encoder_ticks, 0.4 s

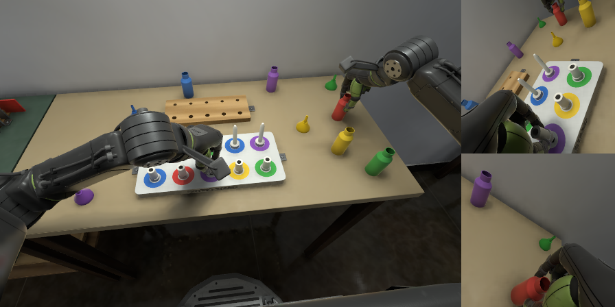R joints 53 59 -43 93 52 -73 33, 565 -390 62, 1 0 -100, 99 -16 1, 18, tips 15 24 124, 15 69 126, 6 45 63, -10 42 56, -22 42 51. L joints 57 28 -63 129 41 -91 48, 389 8 59, 2 -1 -100, -82 57 -3, 5, tips 16 -32 124, 16 -59 126, 7 -45 63, -10 -43 56, -22 -42 51. Torso joints 344. Base. Camera 95 -9 485, 60 -6 -80, -10 -99 0
2649,2723,1563,3107,2638,1223,2427,18,15,24,124,15,69,126,6,45,63,-10,42,56,-22,42,51,2699,2363,1330,3514,2516,1014,2598,5,16,-32,124,16,-59,126,7,-45,63,-10,-43,56,-22,-42,51,344,0,0,2048

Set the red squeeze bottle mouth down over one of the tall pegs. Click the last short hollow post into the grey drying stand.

2648,2722,1562,3106,2639,1223,2427,3,16,35,122,16,59,124,6,45,63,-10,41,57,-21,42,51,2701,2361,1333,3492,2539,1014,2586,0,17,-42,122,18,-49,122,7,-44,64,-10,-43,56,-22,-42,51,344,0,0,2048
